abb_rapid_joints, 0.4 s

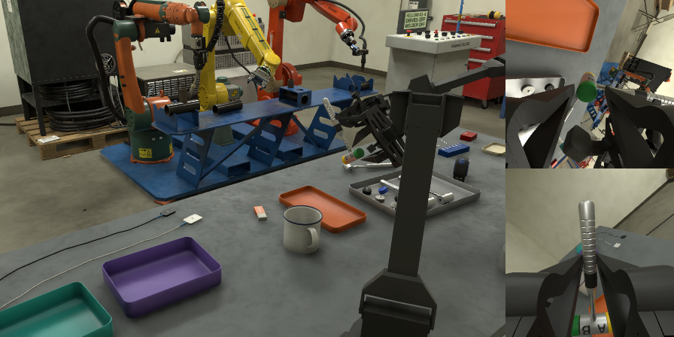R joints 36 28 85 111 40 96, 495 2 226, 28 95 -10, 76 -28 -59, 15. L joints 65 21 87 -53 48 6, 404 23 169, 75 -20 -62, 65 14 74, 37. Camera -165 997 582, 64 -66 -39, -72 -70 1
T_ROB_R: MoveAbsJ [36.3,28.0,85.4,110.7,40.0,95.8], vmax, fine, tool0;
T_ROB_R: g_MoveTo 15.3;
T_ROB_L: MoveAbsJ [64.8,20.8,86.8,-53.4,48.0,6.1], vmax, fine, tool0;
T_ROB_L: g_MoveTo 36.7;

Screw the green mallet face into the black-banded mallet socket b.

T_ROB_R: g_MoveTo 5.3;
T_ROB_L: MoveAbsJ [64.4,20.8,86.8,-52.0,46.3,55.8], vmax, fine, tool0;
